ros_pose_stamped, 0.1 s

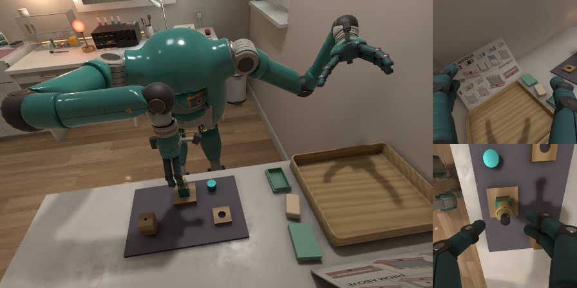R 450 -58 126, 6 -1 -100, 100 -7 6, 55, tips 0 -37 145, 12 36 147, -12 35 147. L 407 437 333, 88 -41 -22, -47 -79 -40, 126, tips 0 75 145, 12 -74 147, -12 -74 147. Base. Camera 880 5 604, -74 10 -67, 18 98 -6
right_pose: {position: {x: 0.4499, y: -0.0584, z: 0.1264}, orientation: {x: 0.730, y: 0.683, z: 0.019, w: 0.023}}
right_gripper: {position: 0.0549}
right_thumb: {thumb_x: 0.0000, thumb_y: -0.0366, thumb_z: 0.1454}
right_index: {index_x: 0.0115, index_y: 0.0357, index_z: 0.1470}
right_middle: {middle_x: -0.0115, middle_y: 0.0352, middle_z: 0.1465}
left_pose: {position: {x: 0.4073, y: 0.4373, z: 0.3335}, orientation: {x: 0.710, y: -0.326, z: 0.624, w: 0.004}}
left_gripper: {position: 0.1261}
left_thumb: {thumb_x: 0.0000, thumb_y: 0.0752, thumb_z: 0.1454}
left_index: {index_x: 0.0115, index_y: -0.0741, index_z: 0.1465}
left_middle: {middle_x: -0.0115, middle_y: -0.0741, middle_z: 0.1465}
base: {forward: 0.0000, left: 0.0000, turn_left: 0.000}

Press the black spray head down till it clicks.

right_pose: {position: {x: 0.4498, y: -0.0545, z: 0.1124}, orientation: {x: 0.733, y: 0.680, z: 0.001, w: 0.009}}
right_gripper: {position: 0.0811}
right_thumb: {thumb_x: 0.0000, thumb_y: -0.0526, thumb_z: 0.1454}
right_index: {index_x: 0.0115, index_y: 0.0507, index_z: 0.1470}
right_middle: {middle_x: -0.0115, middle_y: 0.0512, middle_z: 0.1465}
base: {forward: 0.0000, left: -0.0001, turn_left: 0.000}
